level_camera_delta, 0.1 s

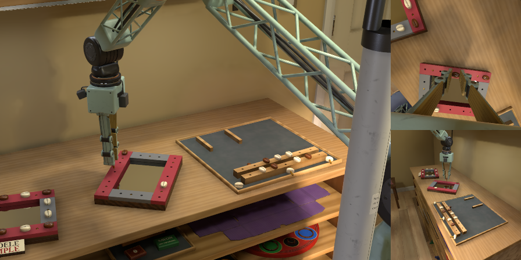R -252 812 1513, 0 100 0, 16 0 99, 25. Camera 1681, 0 43 90, 100 -1 0

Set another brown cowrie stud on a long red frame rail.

R503503500490500502497
